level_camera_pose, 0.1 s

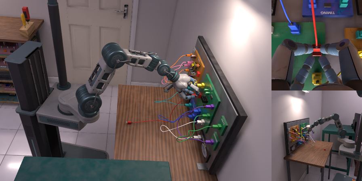R 412 798 1015, 81 59 0, 41 -57 71, 24, tips 0 -23 155, 22 0 155, 0 20 157, -20 0 157. Base. Camera 1068, 6 62 78, 100 -9 0
R603700504581559500541443571024t500500500i500500500m500500500r500500500 B500500500

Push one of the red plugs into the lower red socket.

R604699504581559500541443571009t500520490i466500478r501500499
